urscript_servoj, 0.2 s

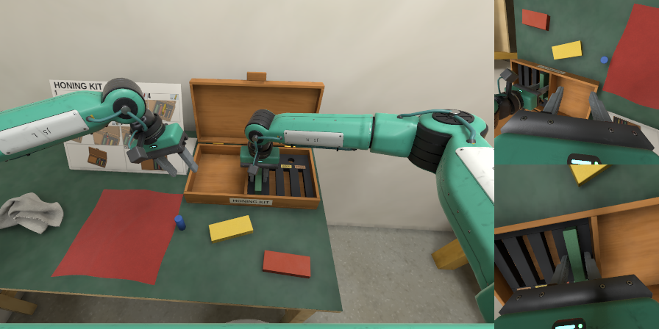R joints 81 20 -100 87 -98 77 -107, 596 -36 845, -1 0 -100, 5 100 0, 32. L joints 81 52 -82 116 -84 76 -121, 510 163 989, -3 -35 -94, 5 94 -35, 51. Torso joints 647. Base. Head 0 48. Camera 134 1 1435, 66 0 -75, 0 -100 0
servoj([1.4076, 0.3435, -1.7371, 1.5253, -1.7180, 1.3476, -1.8756]) # right
rq_move(182) # right
servoj([1.4078, 0.9142, -1.4261, 2.0274, -1.4713, 1.3251, -2.1078]) # left
rq_move(136) # left
set_torso([0.647])
set_base([0.000, 0.000, 0.0000])
set_head([0.0002, 0.8459])

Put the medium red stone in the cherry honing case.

servoj([1.4219, 0.3464, -1.7287, 1.5358, -1.7065, 1.3620, -1.8723]) # right
servoj([1.4071, 0.9016, -1.4343, 2.0504, -1.4973, 1.3175, -2.0166]) # left
